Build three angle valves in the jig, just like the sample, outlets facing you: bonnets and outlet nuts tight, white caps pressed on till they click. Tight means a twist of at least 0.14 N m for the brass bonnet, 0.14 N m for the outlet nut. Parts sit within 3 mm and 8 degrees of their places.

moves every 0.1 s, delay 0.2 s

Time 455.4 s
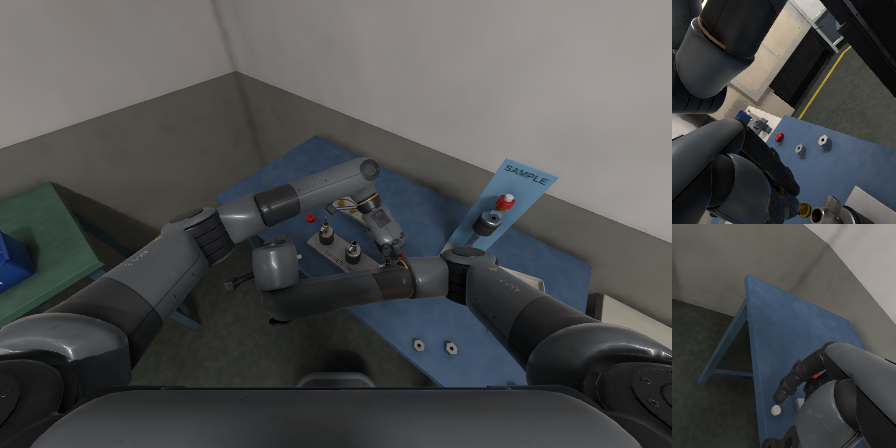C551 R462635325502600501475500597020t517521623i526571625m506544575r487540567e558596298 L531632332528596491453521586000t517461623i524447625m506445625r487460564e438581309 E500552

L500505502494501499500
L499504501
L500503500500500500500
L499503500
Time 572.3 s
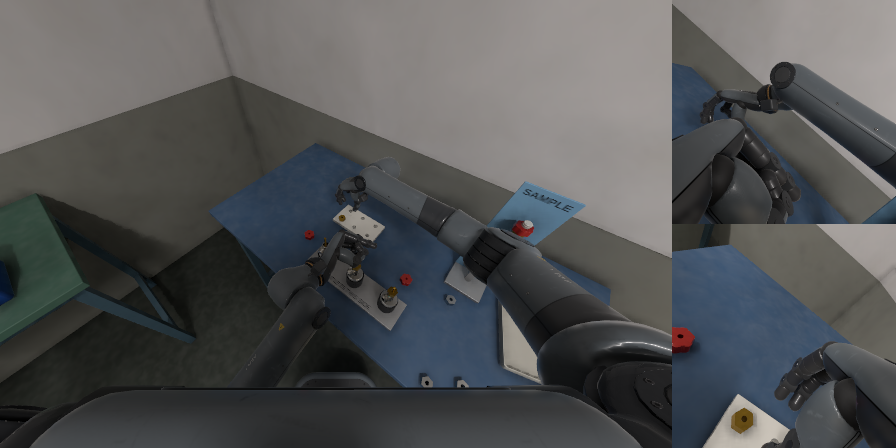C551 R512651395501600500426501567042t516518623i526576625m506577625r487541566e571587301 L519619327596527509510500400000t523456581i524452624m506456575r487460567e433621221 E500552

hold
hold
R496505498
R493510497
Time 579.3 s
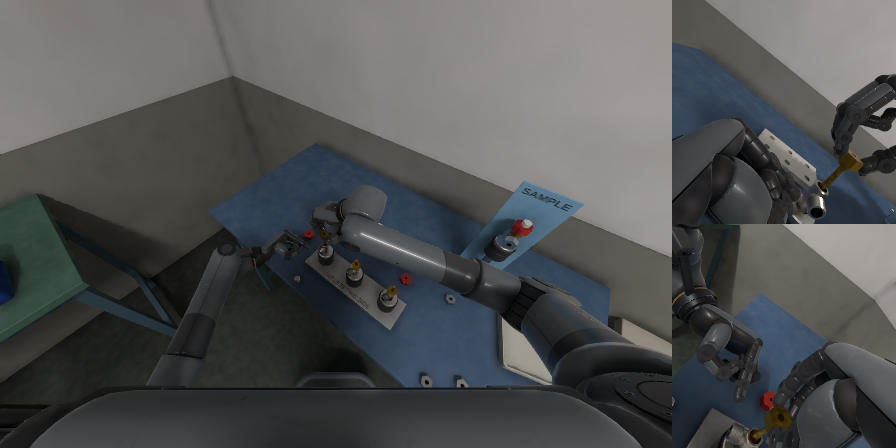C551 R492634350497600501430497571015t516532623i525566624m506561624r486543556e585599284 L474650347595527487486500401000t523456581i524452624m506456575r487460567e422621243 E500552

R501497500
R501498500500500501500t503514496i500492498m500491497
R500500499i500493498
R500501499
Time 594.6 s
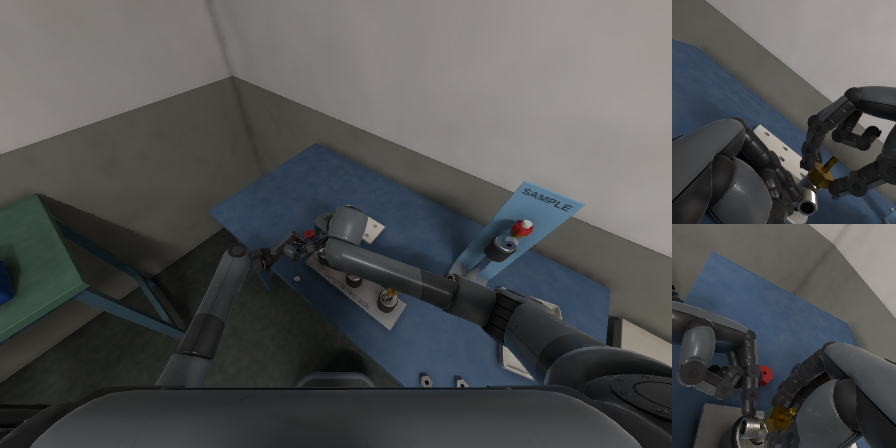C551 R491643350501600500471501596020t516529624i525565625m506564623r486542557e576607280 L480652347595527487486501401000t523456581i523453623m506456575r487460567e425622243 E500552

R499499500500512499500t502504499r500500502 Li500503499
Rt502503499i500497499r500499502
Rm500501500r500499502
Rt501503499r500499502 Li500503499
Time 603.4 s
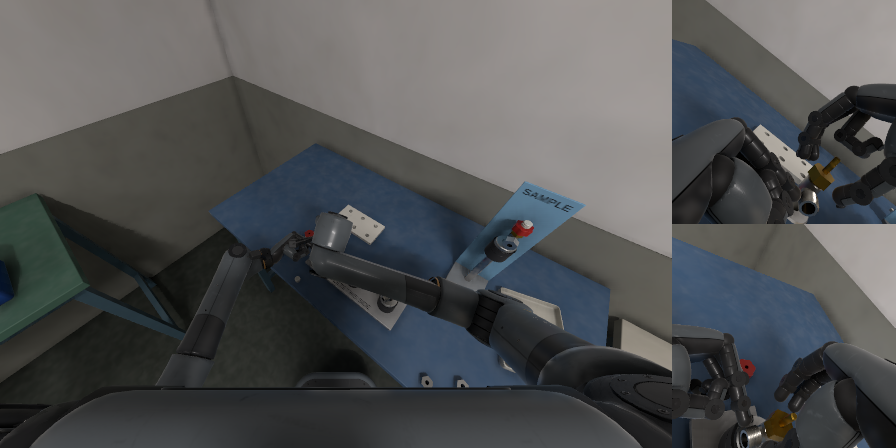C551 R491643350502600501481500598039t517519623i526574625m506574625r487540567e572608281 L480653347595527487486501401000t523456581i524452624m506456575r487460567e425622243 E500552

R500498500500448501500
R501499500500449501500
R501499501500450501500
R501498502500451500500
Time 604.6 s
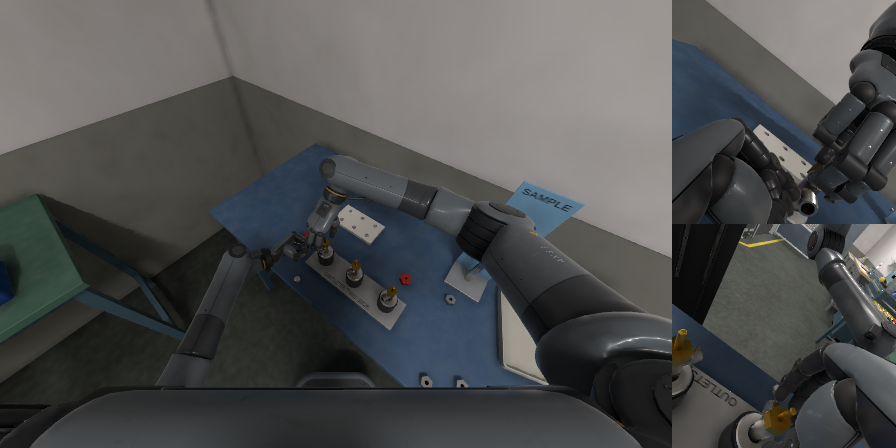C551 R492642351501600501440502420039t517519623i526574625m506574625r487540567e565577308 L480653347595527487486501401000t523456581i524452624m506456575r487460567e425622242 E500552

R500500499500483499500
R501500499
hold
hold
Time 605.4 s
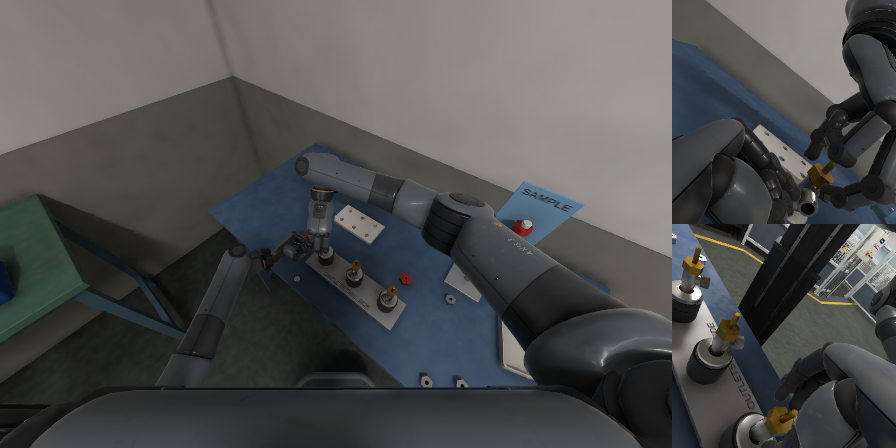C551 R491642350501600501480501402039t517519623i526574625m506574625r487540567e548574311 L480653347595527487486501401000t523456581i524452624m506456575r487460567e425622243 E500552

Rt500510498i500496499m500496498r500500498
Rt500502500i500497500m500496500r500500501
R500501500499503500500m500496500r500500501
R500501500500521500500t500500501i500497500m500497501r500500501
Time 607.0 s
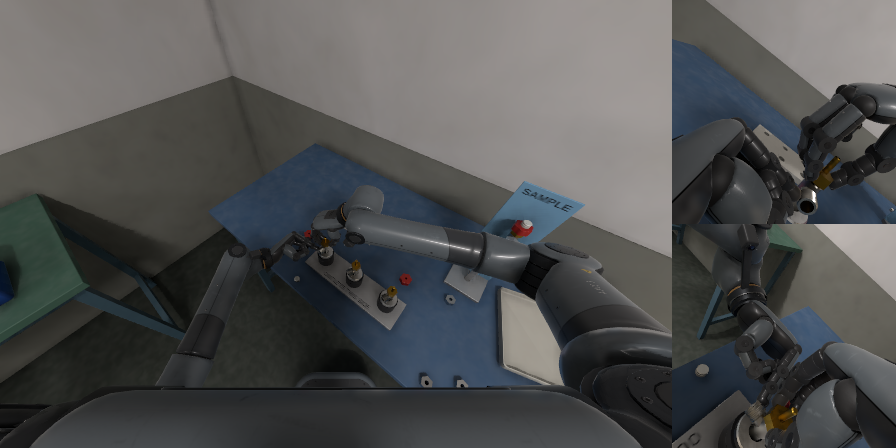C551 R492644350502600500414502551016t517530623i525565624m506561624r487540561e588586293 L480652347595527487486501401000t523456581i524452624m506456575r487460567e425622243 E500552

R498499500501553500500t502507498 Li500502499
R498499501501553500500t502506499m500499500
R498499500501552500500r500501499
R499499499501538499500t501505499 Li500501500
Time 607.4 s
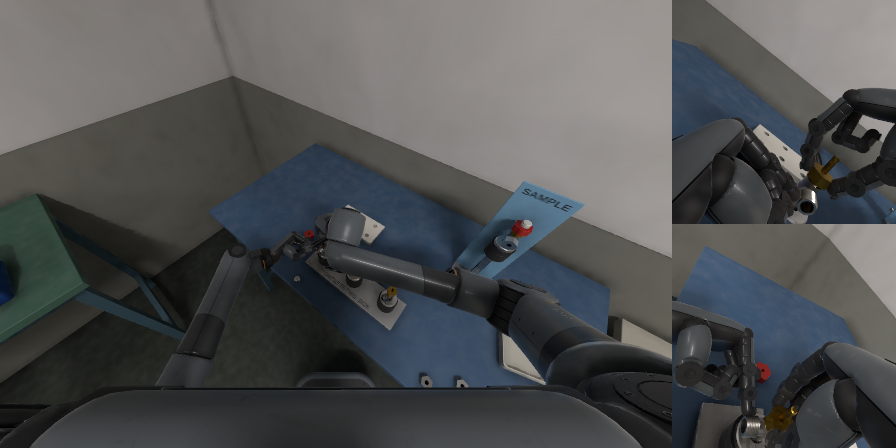C551 R492644350501600499475501597017t517530623i525565625m506562624r487541558e580602284 L480652347595527487486501401000t523456581i523453624m506456575r487460567e425622243 E500552

R499499499501518499500i500496499m500499499r500501499 Li500499500
Rr500501500
Rt502503499i500497499m500500499 Li500501500
Rr500499502 Li500499500
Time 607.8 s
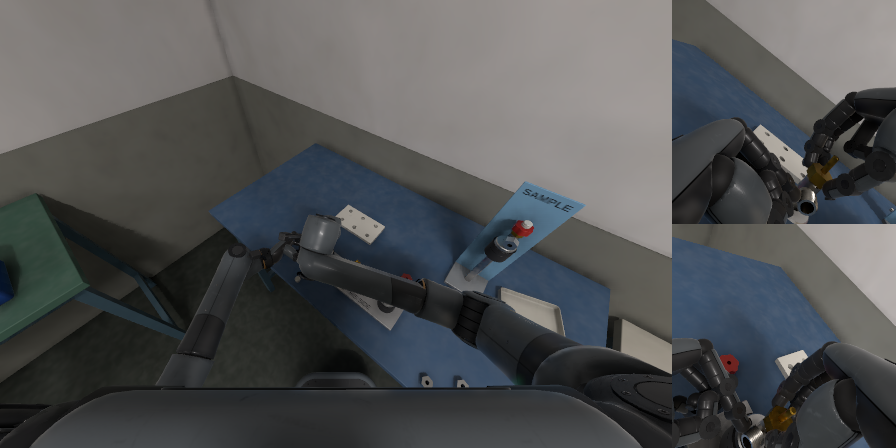C551 R492644349501600500519499598018t516529623i525565625m506562624r486542557e566609281 L480653347595527487486501401000t523456581i523453624m506456575r487460567e425622243 E500552

Rr500499502 Li500500499
Rt502506499i500496499m500499500 Li500501500
R500499501t502509498i500495499m500498500
Rt502510498r500501499
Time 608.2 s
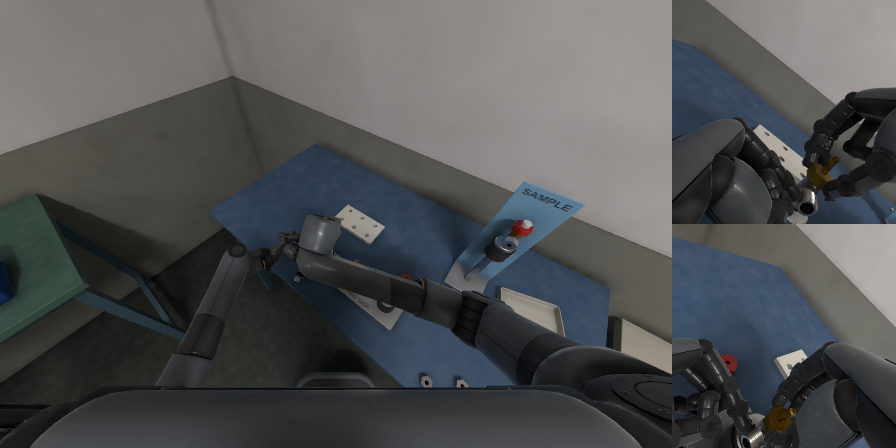C551 R491644349502600501519499598019t517528623i525564624m506562623r487542558e565609281 L480652347595527487486501401000t523456581i524453623m506456575r487460567e425622243 E500552

Ri499494498m500497499r500501498 Li500502499
R500499500t501508498
Rt501507499 Li500502499
Rt501506499i500495499m500499500 Li500499501
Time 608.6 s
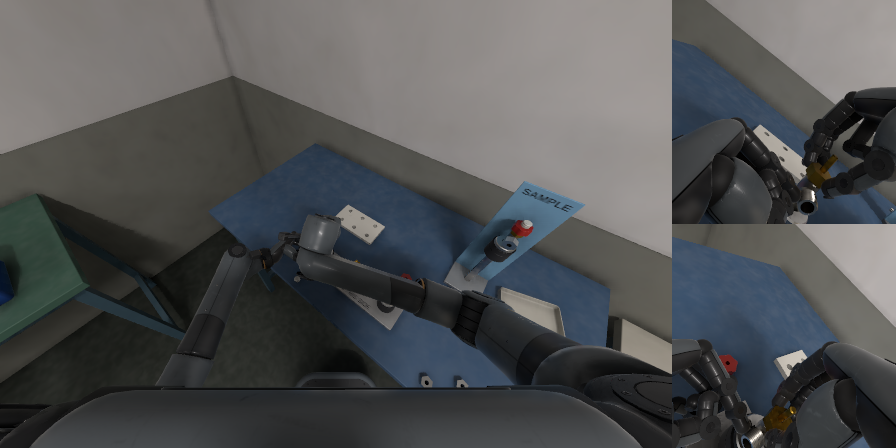C551 R491644350502600501519499598017t517529623i525564625m506562624r486543557e565609282 L480652347595527487486501401000t523456581i523453623m506456575r487460567e425622243 E500552

Rt501504499i500497499
R500498500t500502500i500499500m500499500
Rt500500499i500501500m500501500 Li500501500
Rt500499500i500501500
Rt500498500i500502500m500502500 Li500502499
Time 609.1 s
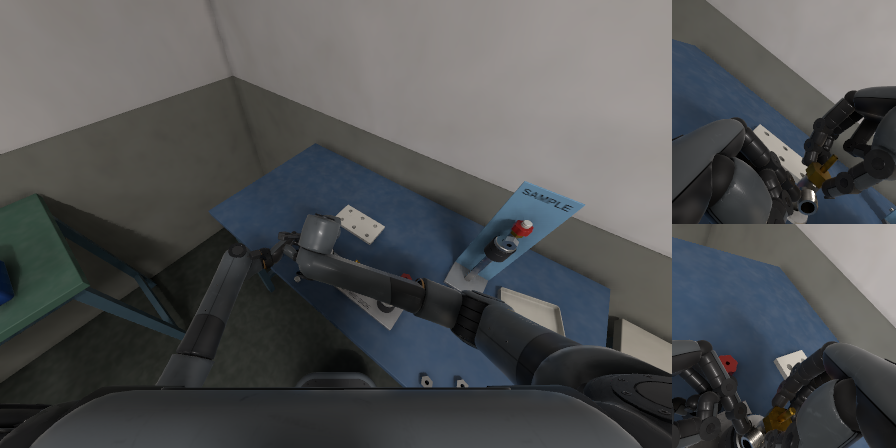C551 R491643350502600501519499598018t517528623i525565625m506562624r486543557e565609282 L480653347595527487486501401000t523456581i524453624m506456575r487460567e425622243 E500552

Rt500498500i500503500m500503500
Rt501494500i501506500m500508500r500499502
Rt501493500i501507500m500510500r500499505 Li500499500
Rr500499505
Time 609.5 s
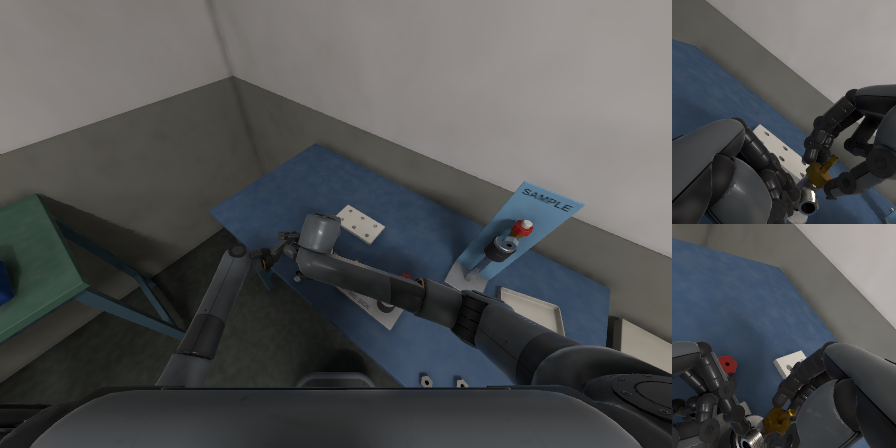C551 R491643350502600501519499598023t516526623i525567625m506564624r486543557e565609282 L480653347595527487486501401000t523456581i523453624m506456575r487460567e425622243 E500552

Rt500497500r500499505
Rr500499505
Rr500499504
hold
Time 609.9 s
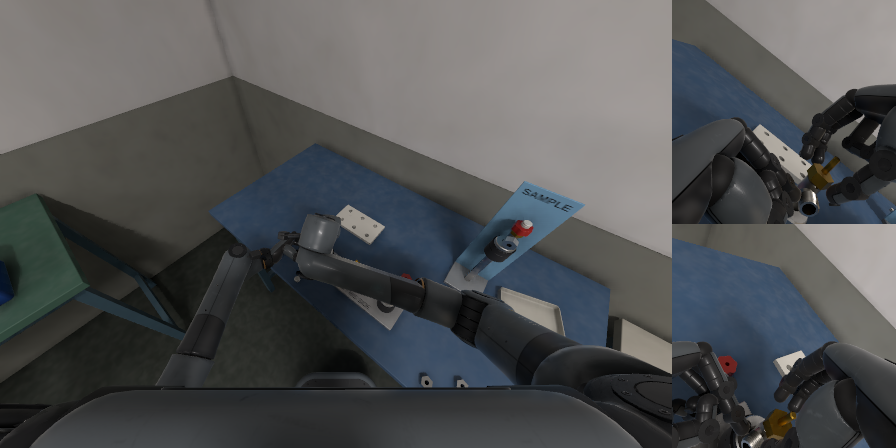C551 R491643350502600501519499598037t517520623i526574625m506573624r487541562e565609282 L480653347595527487486501401000t523456581i523453624m506456575r487460567e425622243 E500552

Rr500500502
R500500500500495500500r500500501
R500499500500476500500e525491504
R501498499500457500500
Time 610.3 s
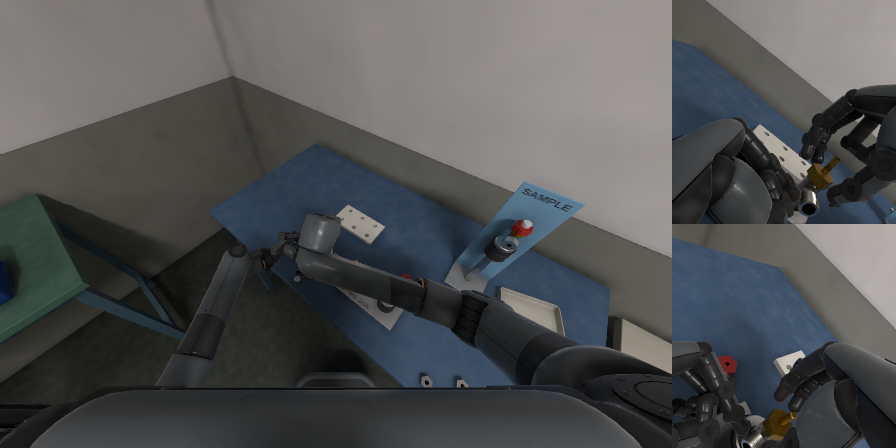C551 R491643350502600501519499598038t517519623i526574625m506574624r487540566e565609282 L480652347595527487486501401000t523456581i523453624m506456575r487460567e425622243 E500552

R502497499500449500500
R501498499500448500500e539470512
R500498500500448501500
R500499500499449501500
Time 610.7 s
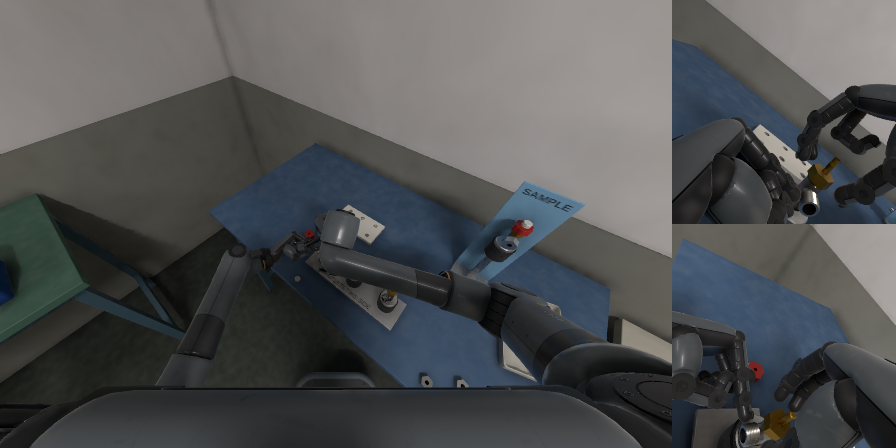C551 R491643350502600501466500594038t517519623i526574625m506574624r487540567e579603284 L480652347595527487486501401000t523456581i523453624m506456575r487460567e425622243 E500552

R500499501499451501500
R501499502500452500500
R501499502500453500500e488474524
R500498501499453501500
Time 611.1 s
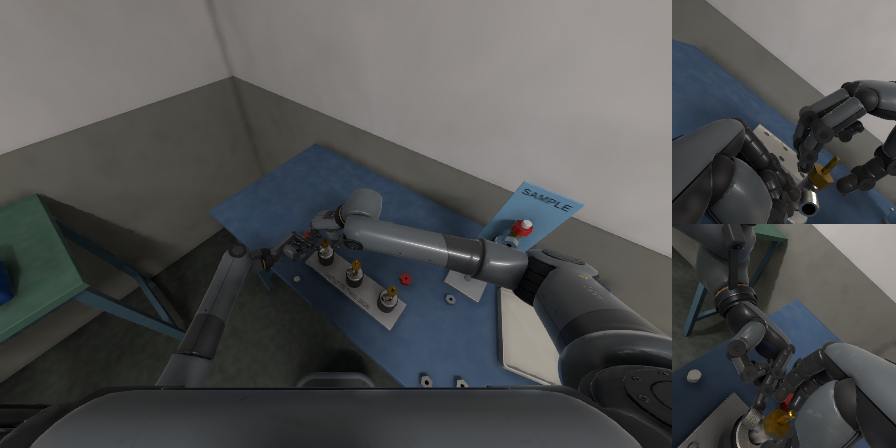C551 R491642350502600500410502544038t517519623i526574625m506574624r487540567e588587293 L480653347595527487486501401000t523456581i523453624m506456575r487460567e425622243 E500552

R499498500499451501500
R498498500500449500500
R498500500500448500500
R499501500499448500500
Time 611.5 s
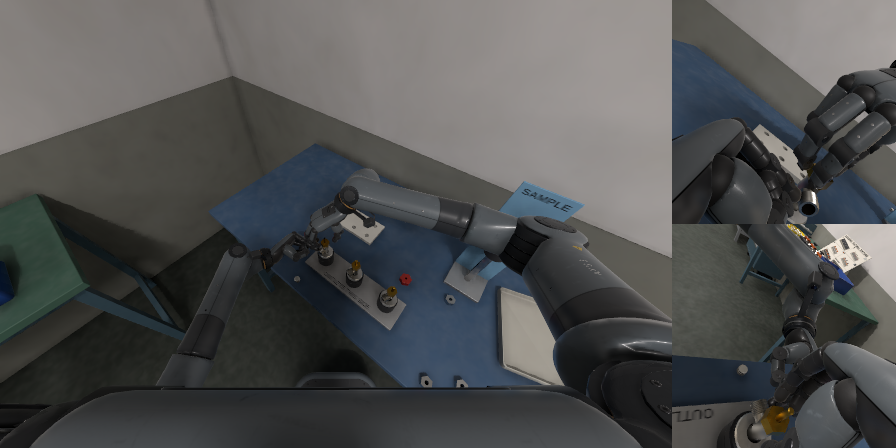C551 R492642351502600501403502474038t517519623i526574625m506574624r487540567e580579303 L480653347595527487486501401000t523456581i523453624m506456575r487460567e425622243 E500552

R499501499499448499500
R499501499500448499500
R499500499500463499500
R499499499500484499500
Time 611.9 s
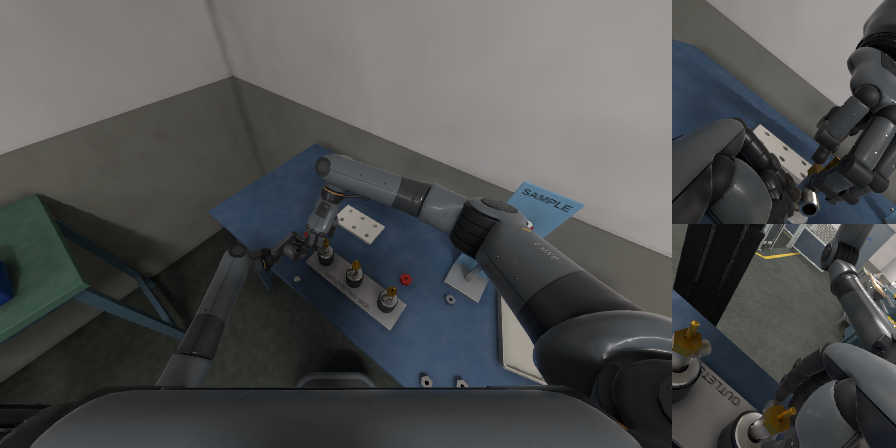C551 R491642351500600501450501414038t517519623i526574625m506574624r487540567e558576310 L480653347595527487486501401000t523456581i523453624m506456575r487460567e425622242 E500552

hold
hold
hold
hold
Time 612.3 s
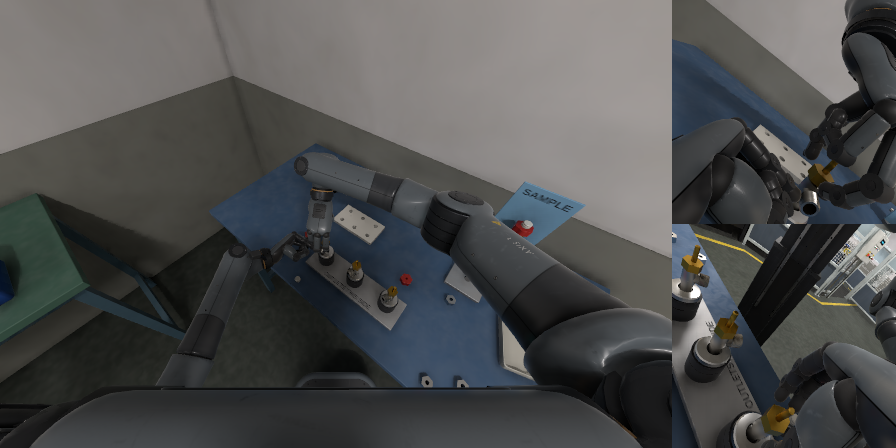C551 R491642351500600501481501402038t517519623i526574625m506574624r487540567e548574311 L480653347595527487486501401000t523456581i523453624m506456575r487460567e425622243 E500552

hold
R500501499
hold
hold
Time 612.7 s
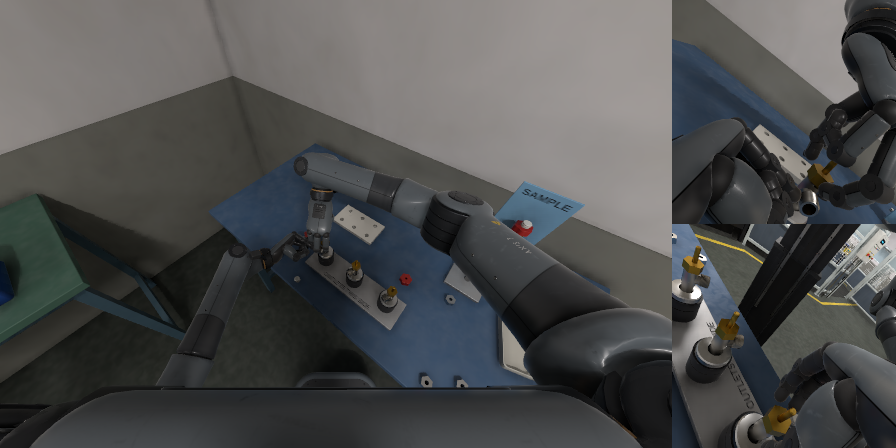C551 R491642351501600501481501402038t517519623i526574625m506574624r487540567e548574311 L480653347595527487486501401000t523456581i523453624m506456575r487460567e425622243 E500552

hold
hold
R500501500t500504500i500496500m500497500
R500501500t500509500i499491500m500491500
Rt500503500i500498500m500499500
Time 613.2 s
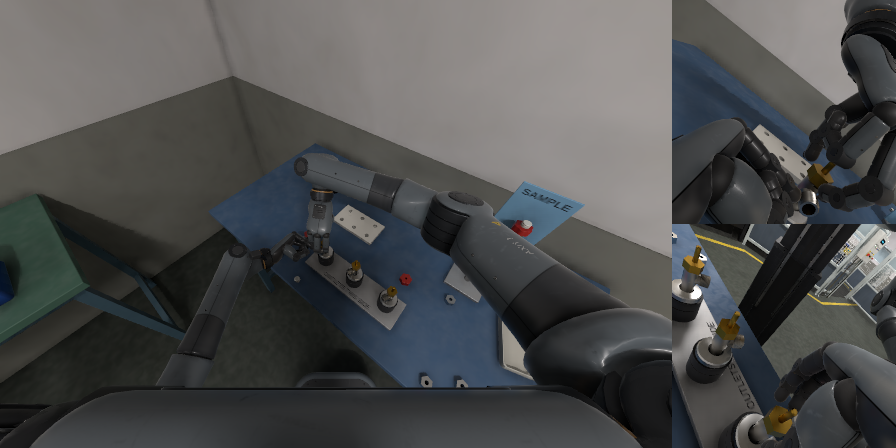C551 R491642350501600501481501402038t517519623i526574625m506574624r487540567e548574311 L480653347595527487486501401000t523456581i523453624m506456575r487460567e425622243 E500552

Rt501511498i500495499m500496499r500500498
Rt500502500i500496500m500497500r500499500
R500500500500504499500t500502500r500500501
R500500500500522499500t499496501i500502500m500497501r500500501e521503500
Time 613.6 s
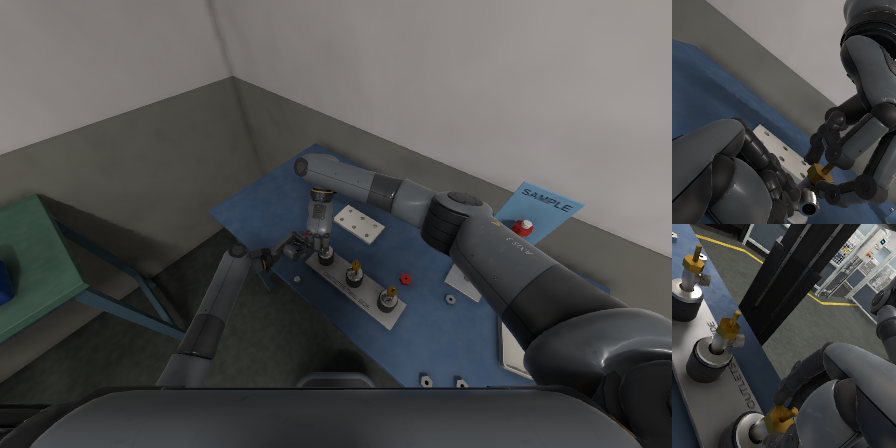C551 R491642350501600501481501402027t517526623i525569624m506569624r487540566e548574311 L480653347595527487486501401000t523456581i523453624m506456575r487460567e425622243 E500552

R501501500500541500500t500506499i500498499m500499499
R502500500500550501500t501515496i499493498m500495498r500500497
R502499500500552502500t503526491i499486496m500490495e557509486
R501499499500552502500t503523492i499486496m500490496r500500497
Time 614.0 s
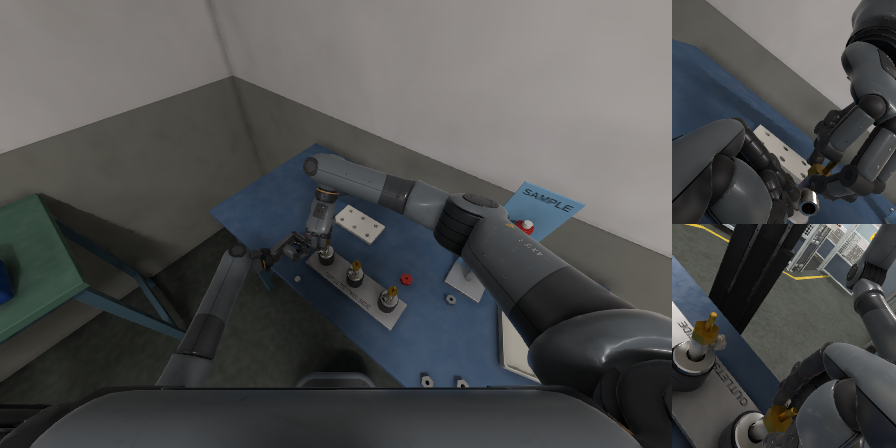C551 R492643350503600501451502413023t517527623i525567624m506565624r487540567e557575310 L481652347595527487486501401000t523456581i523453624m506456575r487460567e425622243 E500552

R500499499500552501500t503521493i499486496r500500497 Li500499501
R499499499500551501500t503520494r500500497
R499499500500550501500t503518495i499488497m500493498r500500497e530517475
R499499500501549501500t503516495i499490497m500494498r500500497 Li500501500
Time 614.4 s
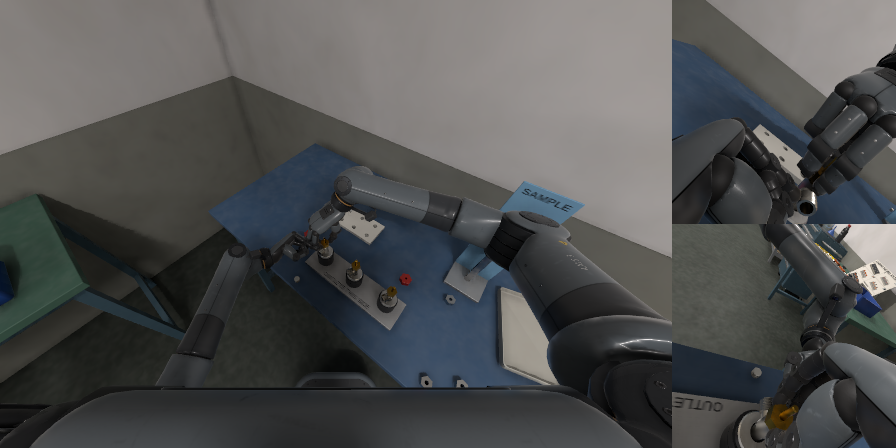C551 R492643351503600501404503473018t516530623i525566624m506563623r487540563e579579303 L480652347595527487486501401000t523456581i524453624m506456575r487460567e425622243 E500552

R499498499501548501500t502514496i499492498m500496499e510531472 Li500499500
R499498499501548502500t502512497i499493498m500497499r500501497
R498499500501550501500t502510497 Li500499500
R498499500501552500500t502509498m500497499 Li500497501
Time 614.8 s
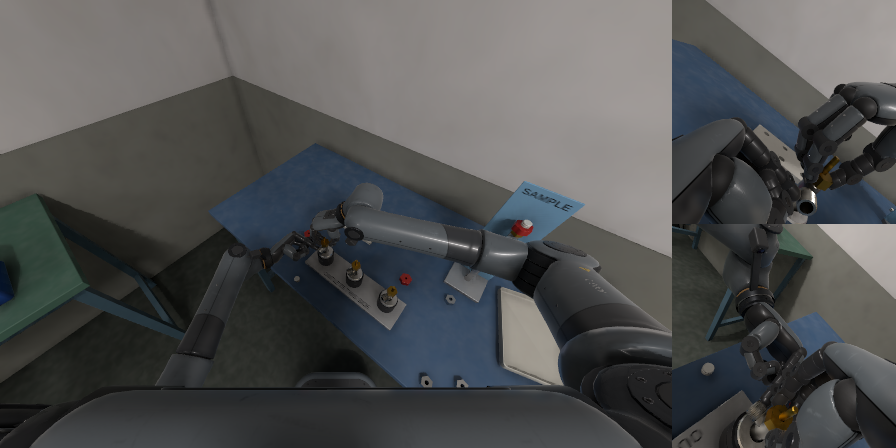C551 R492644350503600500411503545018t516530623i525565625m506563624r487540559e588588292 L480652347595527487486501401000t523456581i524452624m506456575r487460567e425622243 E500552

R498499500501552500500i499494499m500498499r500501499 Li500503499
R499499501501552500500e459526489
R499499501501552499500r500501499
R499499500501537499500t502509498r500501499 Li500499501
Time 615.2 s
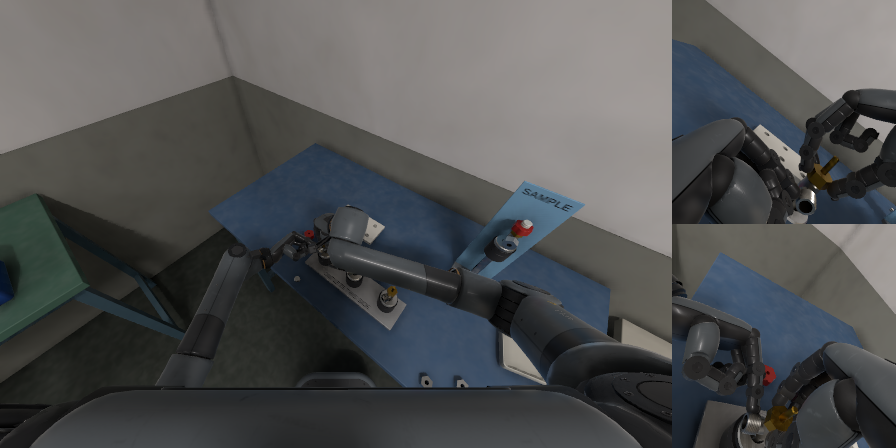C551 R491644350501600499467501594019t516529623i525565625m506564624r487541557e578604283 L480652347595527487486501401000t523456581i524450624m506456575r487460567e425622243 E500552

R499499500501516499500t502508498i500495498m500498499
Rt502507498 Li500499500
R501499500m500499499 Li500502499
Rt503508498m500498499
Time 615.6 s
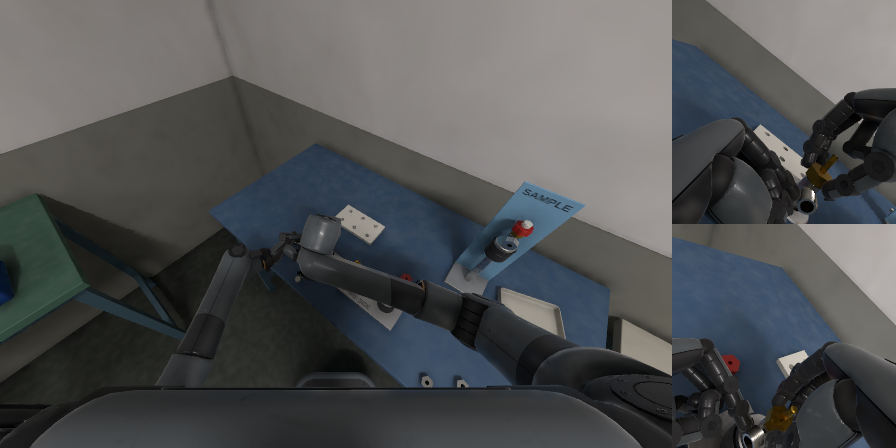C551 R491644350501600500519499598020t516529623i525565625m506564624r486543556e565610281 L480653347595527487486501401000t523456581i524451624m506456575r487460567e425622243 E500552

Rt503512497i499493498m500497499 Li500504498
Rt503515496i499491498m500495499 Li500499500
R500498501t503516496 Li500504498
Li500498501
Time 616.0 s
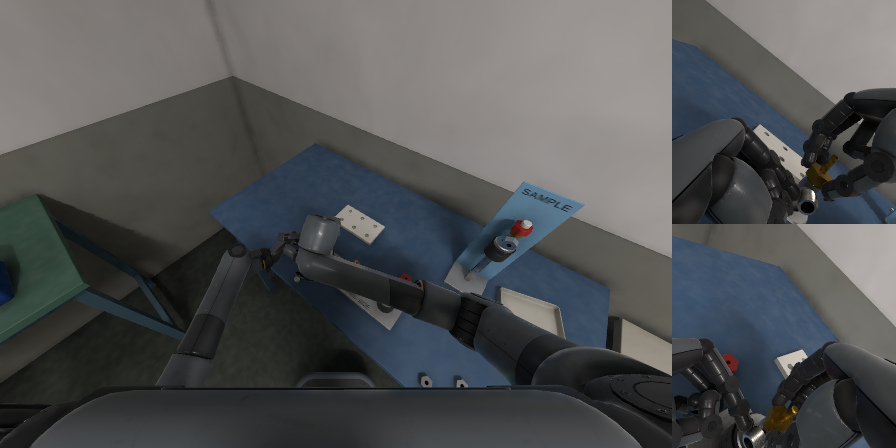C551 R491644350502600500519499598020t517529623i525565624m506564623r486543556e564610281 L480653347595527487486501401000t523456581i524452624m506456575r487460567e425622243 E500552

Rt503514496m500495498 Li500505498
Rt502512497i499492498m500496498 Li500505498
Rt502510498i499493498m500496499 Li500503499
Rt502508498m500497499 Li500503499
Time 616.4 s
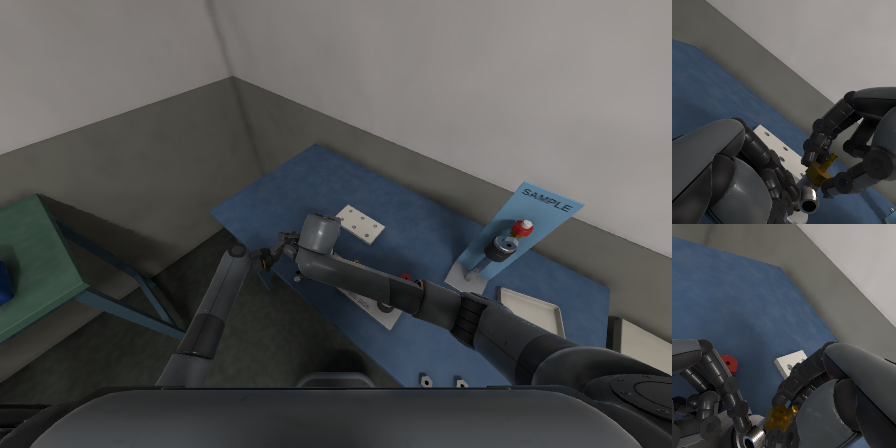C551 R491644350502600500519499598019t517530623i525565625m506564624r486543556e564610281 L480653347595527487486501401000t523456581i523453623m506456575r487460567e425622243 E500552

Li500504498
Rt501505499i500496499m500499499 Li500505498
R500499500t500501500i500499500m500499500 Li500505497
R500498500t500499500i500501500m500501500 Li500505498
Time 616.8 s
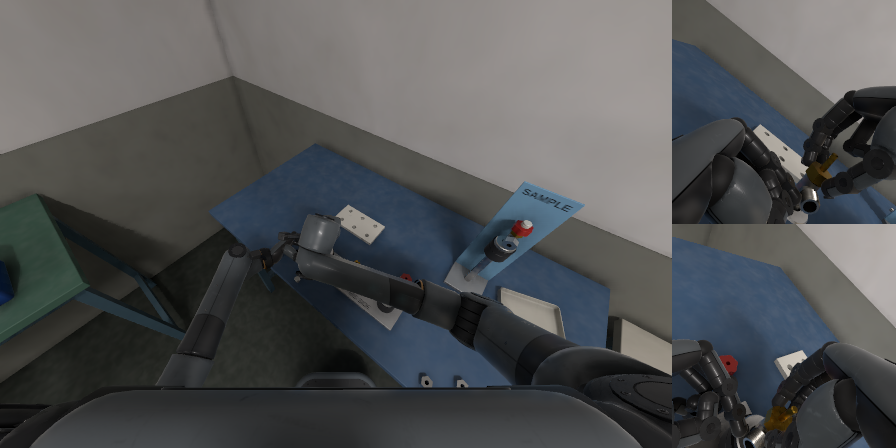C551 R491644350502600500519499598019t517529623i525565625m506564624r486543556e564610281 L480653347595527487486501401000t523456581i523457622m506456575r487460567e425622243 E500552

Ri500502500m500502500
Rt500499500i500503500m500503500 Li500500501
Rt500498500i500503500m500503500 Li500497501
Rt500493500i501507500m500507500r500499503 Li500497502
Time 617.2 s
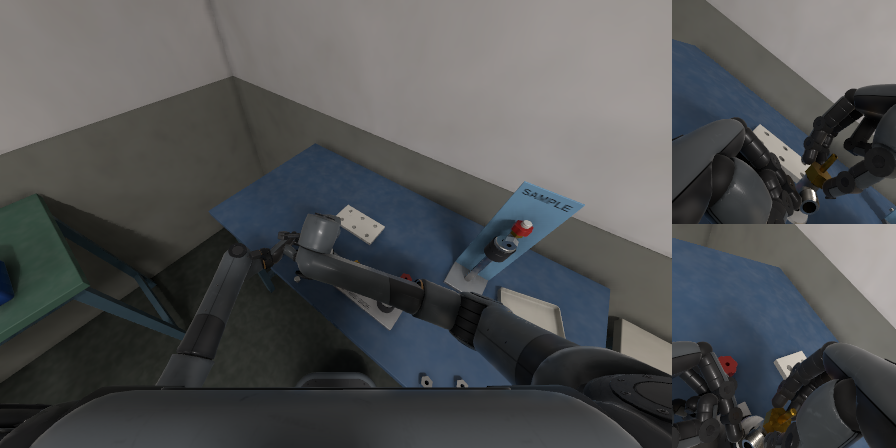C551 R491643350502600501519499598022t516527624i525566625m506565624r486543556e564610281 L480653347595527487486501401000t523456580i523461620m506456575r487460567e425622243 E500552

Rt500493500m500507500r500498506 Li500496502
Rr500498508
hold
Rm500501500r500499504
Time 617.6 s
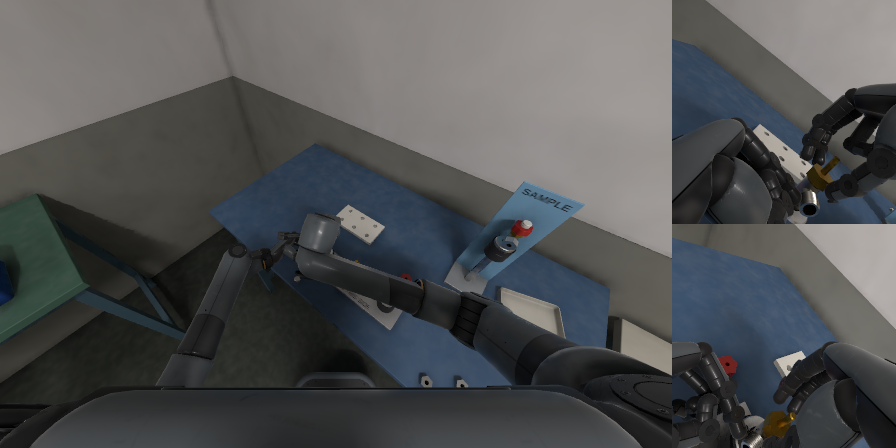C551 R491643350502600501519499598034t516522624i526573625m506571624r487542559e564610281 L480653347595527487486501401000t523456581i523455623m506456575r487460567e425622243 E500552

Rr500500503
Rr500500502
hold
R500500500500492500500
R500499500500472500500e529490504
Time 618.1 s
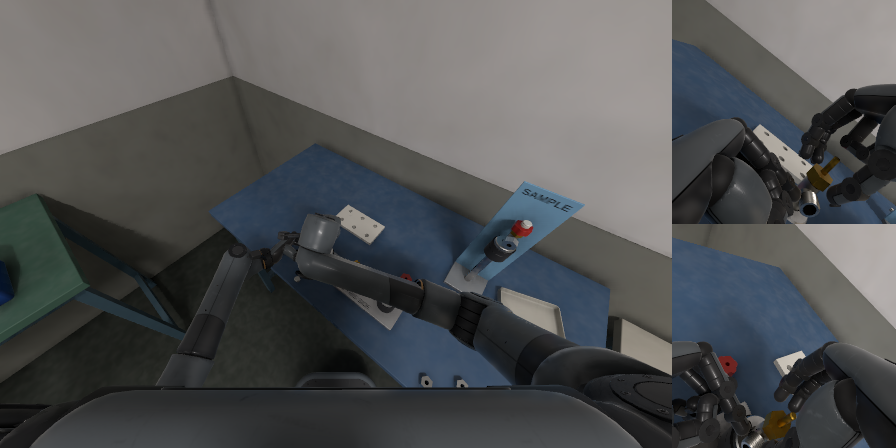C551 R491643350502600501519499598038t516519624i526574625m506574624r487540566e564610281 L480653347595527487486501401000t523456581i524453624m506456575r487460567e425622243 E500552

R501498499500455500500
R502497499500449501500
R501497500500448501500
R500498500500448501500
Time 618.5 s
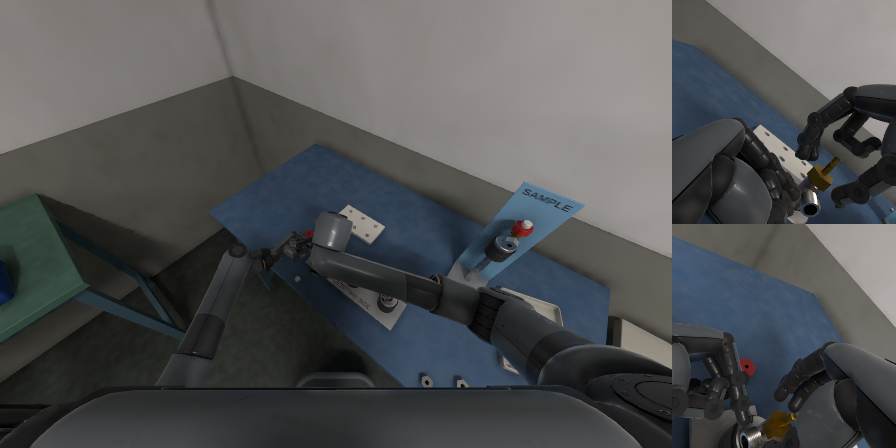C551 R491643350502600500481500598038t516519624i526574625m506574624r487540566e575606282 L480653347595527487486501401000t523456581i524453624m506456575r487460567e425622243 E500552

R500498500500449501500
R501499501500450501500
R501499502499451500500
R501498503500451500500
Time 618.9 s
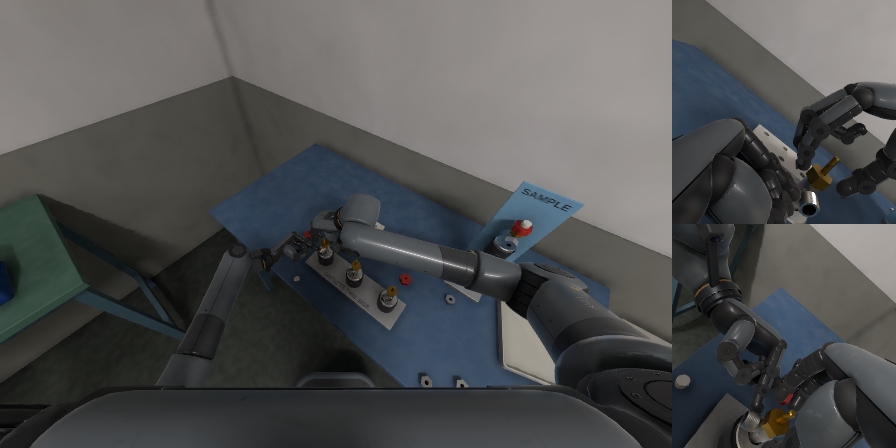C551 R492643350502600501418501557038t516519624i526574625m506574624r487540566e587592290 L480653347595527487486501401000t523456581i524453624m506456575r487460567e425622243 E500552

R499498501500450501500
R498498500499449500500
R498498500499448500500
R498499500499448500500
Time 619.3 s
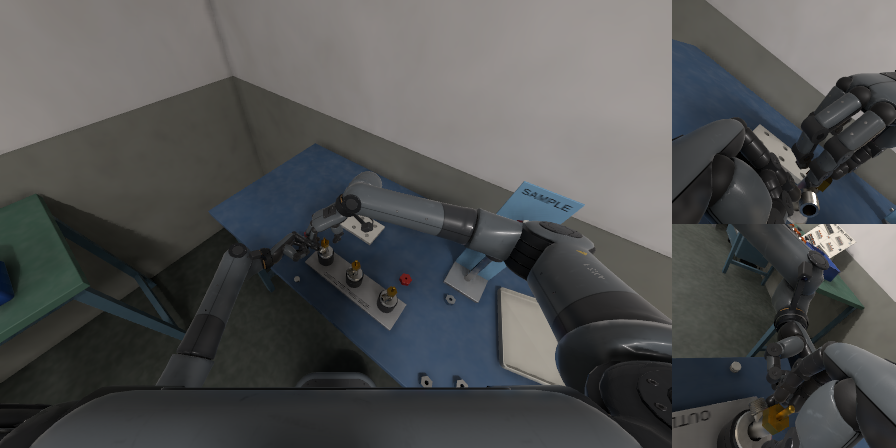C551 R492642351502600502401502486038t516519624i526574625m506574624r487540566e582580301 L480653347595527487486501401000t523456581i524453624m506456575r487460567e425622243 E500552

R498501500499448500500
R499501499500448499500
R499501499500453499500
R499500499500471499500
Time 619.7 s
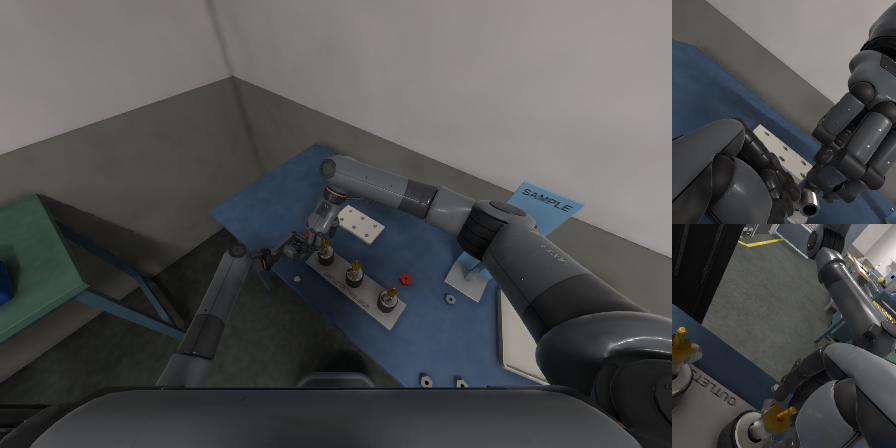C551 R491642351500600501440501420038t516519624i526574625m506574624r487540566e562576309 L480653347595527487486501401000t523456581i524453624m506456575r487460567e425622242 E500552

hold
hold
hold
hold
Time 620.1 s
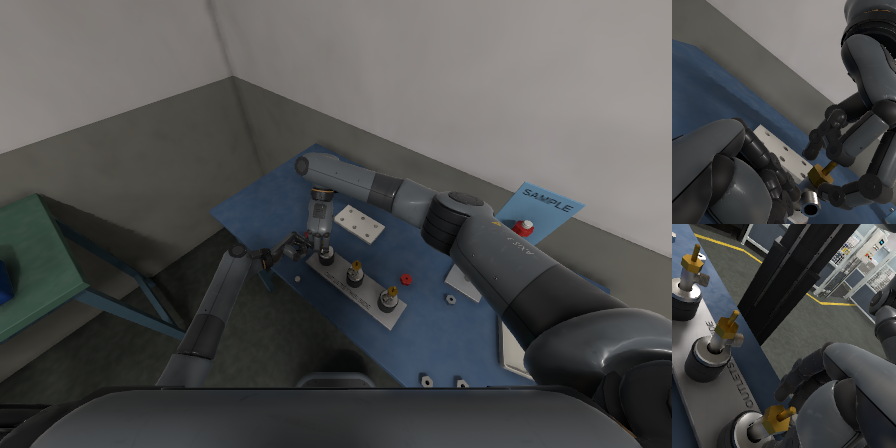C551 R491642351500600501481501402038t516519624i526574625m506574624r487540566e548574311 L481653347595527487486501401000t523456581i524453624m506456575r487460567e425622243 E500552

hold
hold
R500501499
hold
